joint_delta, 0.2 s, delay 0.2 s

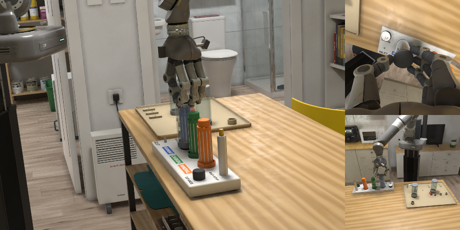R joints -29 53 -51 105 39 57 -20, 594 -88 179, 1 -1 -100, 72 -70 1, 50, tips 0 -35 175, 30 26 177, 0 38 178, -30 26 177. Torso joints 893. Base. Camera 951 -1618 534, -24 94 -25, 97 23 -7

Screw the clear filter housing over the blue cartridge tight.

R438585395486565606931486t500514496i500499500m500486497r500500500 T499 B500500500
